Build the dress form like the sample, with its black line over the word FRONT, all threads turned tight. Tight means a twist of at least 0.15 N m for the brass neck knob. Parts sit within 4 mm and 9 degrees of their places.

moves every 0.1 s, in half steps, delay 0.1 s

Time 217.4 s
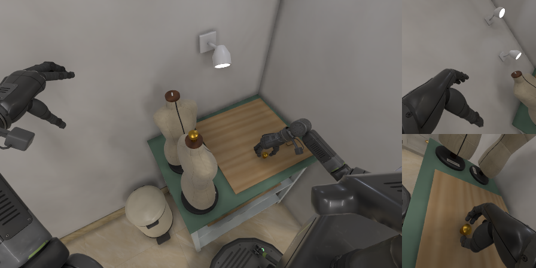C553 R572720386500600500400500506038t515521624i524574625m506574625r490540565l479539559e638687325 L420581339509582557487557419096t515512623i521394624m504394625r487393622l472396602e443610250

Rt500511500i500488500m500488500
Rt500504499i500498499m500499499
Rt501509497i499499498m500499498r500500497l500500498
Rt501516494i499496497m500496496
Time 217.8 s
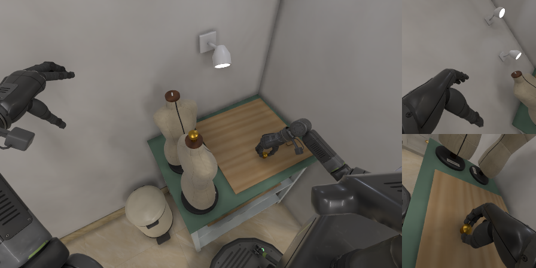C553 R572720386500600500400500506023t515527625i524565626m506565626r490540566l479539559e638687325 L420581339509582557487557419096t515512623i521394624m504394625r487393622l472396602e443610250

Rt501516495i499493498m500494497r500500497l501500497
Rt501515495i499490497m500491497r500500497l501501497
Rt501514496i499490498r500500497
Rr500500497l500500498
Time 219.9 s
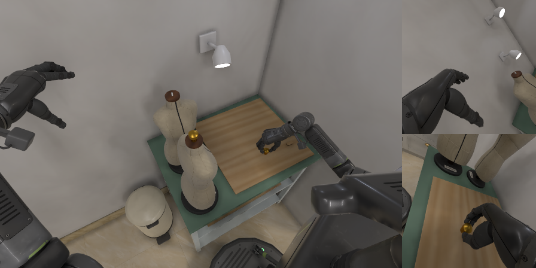C553 R572711386500600499400500506021t515530623i524565625m506566624r490542556l478542551e639684329 L420581339509582557487557419096t515512623i521394624m504394625r487393622l472396602e443610250

R500474498e516462505 L498498496e501496492
R500470498502500500500e514458503 Le501496492
R500466498e512456503 L498502496e501494490
R500462498e512452505 L500500496e501492488
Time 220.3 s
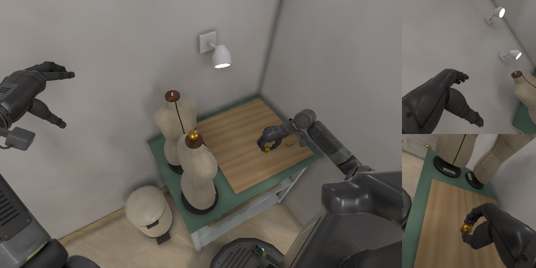C553 R572706387500600500400500506021t515530623i524565625m506566624r490542556l478542551e642677330 L420581339508582557488557419096t515512623i521394624m504394625r487393622l472396602e443609249

R500458498e512448505 Le501492488
R500456498e510446505 Le501490488
R500456498e510446505 Le501490488
R500456498e510448505 Le501490488
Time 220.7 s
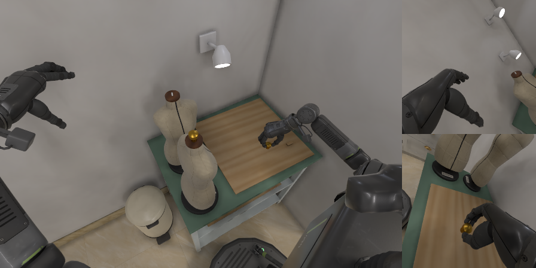C553 R572698387500600500400500506021t515530623i524565625m506566624r490542556l478542551e644667331 L420581339509582557488557419096t515512623i521394624m504394625r487393622l472396602e443607246

R500456498e508448504 Le501490490
R498456498e508448504 Le501488490
R498460496e508450503 Le501488490
R500466498e506456502 L500498496e501490490
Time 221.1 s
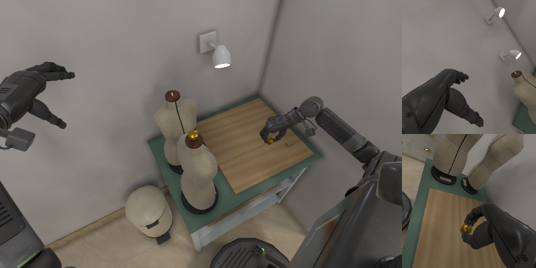C553 R572689387500600500400500506021t515530623i524565625m506566624r490542556l478542551e646656332 L420581339508582557488557419096t515512623i521394624m504394625r487393622l472396602e443605244

R500470498e506462504 Le501490492
R500476498e506468504 Le500492494
R500480498e506474504 L500496498
R500486498e506480504
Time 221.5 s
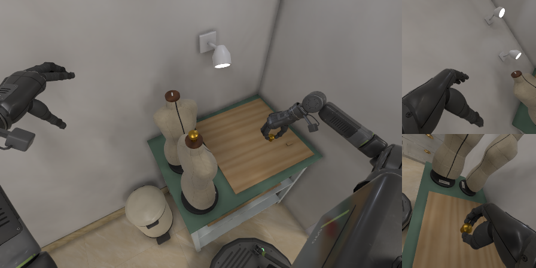C553 R572683387500600500400500506021t515530623i524565625m506566624r490542556l478542551e648647332 L420581339509582557488557419096t515512623i521394624m504394625r487393622l472396602e444603242

Re506488504
hold
R500494498500500500500
L500496496
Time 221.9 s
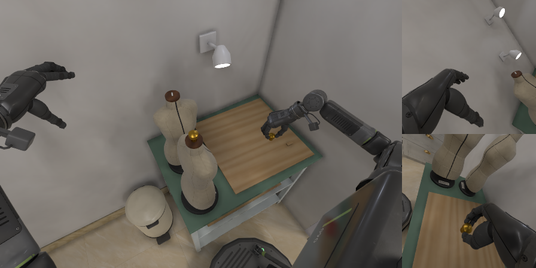C553 R572682387500600500400500506021t515530623i524565625m506566624r490542556l478542551e649645333 L420581339509582557488557419096t515512623i521394624m504394625r487393622l472396602e444602242

R500496498
R496492498
R480476497
R460456497
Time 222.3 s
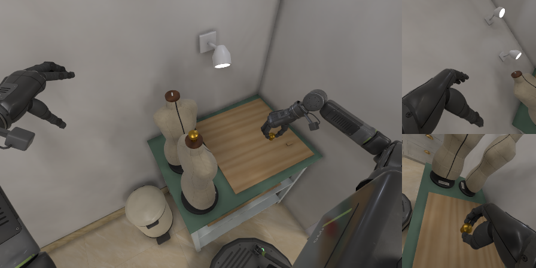C553 R572682387500600500400500506021t515530623i524565625m506566624r490542556l478542551e649645333 L420581339509582557488557419096t515512623i521394624m504394625r487393622l472396602e444602242

R438440496
R424426497
R420420497
R420418497
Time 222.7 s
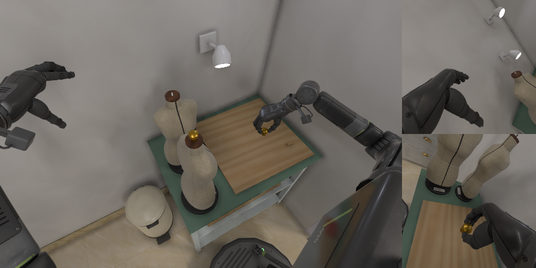C553 R560671386500600500400500506021t515530623i524565625m506566624r490542556l478542551e643642343 L420581339508582557488557419096t515512623i521394624m504394625r487393622l472396602e444602242

R420418495500500502500e432488558
R420418495
R418418495
R418418497
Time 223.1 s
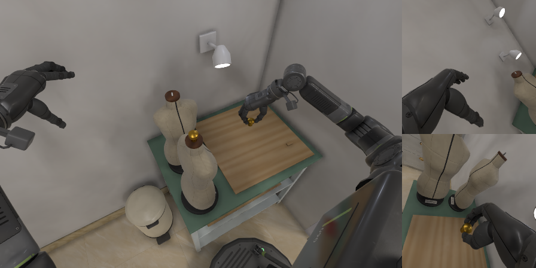C553 R543654386500600500400500506021t515530623i524565625m506566624r490542556l478542551e630639355 L420581339509582557487557419096t515512623i521394624m504394625r487393622l472396602e444602242

R418418497
R418418497
R418418497502500504500
R420418495
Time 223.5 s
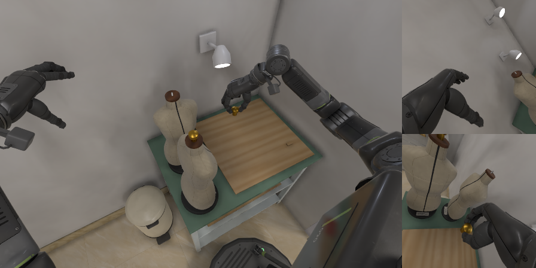C553 R526638386500600500400500506021t515530623i524565625m506566624r490542556l478542551e610633366 L420581339509582557488557419096t515512623i521394624m504394625r487393622l472396602e444602242

R420418495
R420418495m499493498r500501500
R420420497
R418420497
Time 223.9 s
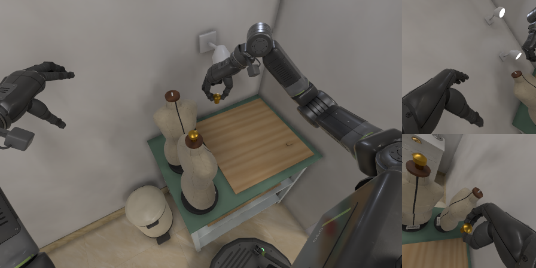C553 R509622386499600500400499506021t515530623i524565625m506566624r490542556l478542551e590624371 L420581339509582557488557419096t515512623i521394624m504394625r487393622l472396602e444602242

R416424497
R412436496
R404462496
R402490496
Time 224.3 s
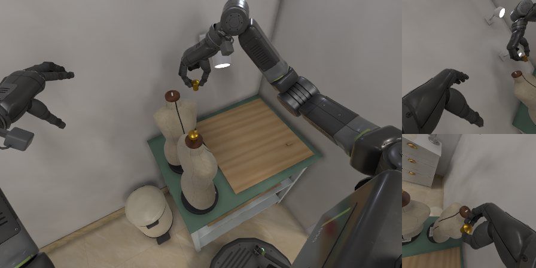C553 R491607386499600500400499506021t515530623i524565625m506566625r490543556l478542551e570611371 L420581339509582557488557419096t515512623i521394624m504394625r487393622l472396602e444602241

R420508497
R446514499
R476510498502502504500
hold
